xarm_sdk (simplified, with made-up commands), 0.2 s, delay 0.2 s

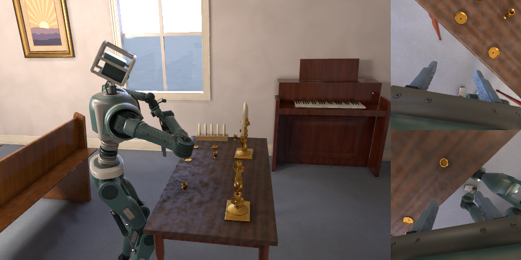R 287 -121 233, 1 -1 -100, -88 -47 0, 73. L 379 388 238, 41 -1 -91, -1 -100 1, 73. Base. Camera -88 -1654 930, 31 89 -34, 94 -34 -3
right.set_servo_cartesian([287.2, -121.4, 232.6, -179.7, -0.7, -61.9])
right.set_gripper_position(566)
left.set_servo_cartesian([378.6, 387.5, 237.6, 179.6, -24.4, -0.2])
left.set_gripper_position(566)
base.move(0.0, 0.0, 0.0)

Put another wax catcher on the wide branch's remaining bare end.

right.set_servo_cartesian([257.3, -27.3, 230.3, -179.7, -0.6, -45.4])
left.set_servo_cartesian([378.5, 387.6, 237.3, 179.6, -24.4, -0.1])
base.move(-0.1, 0.0, 0.0)
